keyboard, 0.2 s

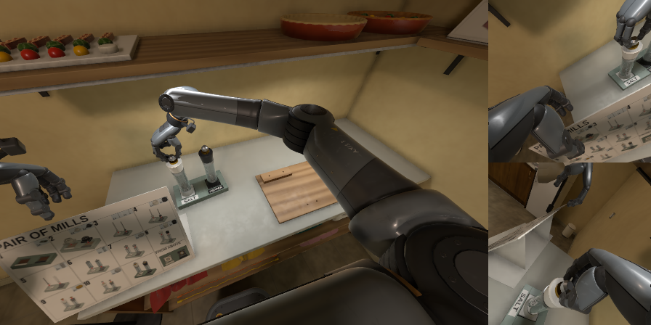R -267 421 424, 0 100 1, -95 0 -30, 21, tips 17 27 124, 25 65 125, 6 63 125, -13 40 67. L -448 347 191, 18 94 -30, 50 -35 -79, 59, tips 17 -9 124, 27 -85 125, 6 -85 125, -16 -85 121. Base. Head -16 47. Camera 684, 0 73 68, 100 0 0

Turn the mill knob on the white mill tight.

R> e8 x18 thumb 1 8 -2 index 0 -3 -1 middle 0 0 -1 ring 0 0 -2
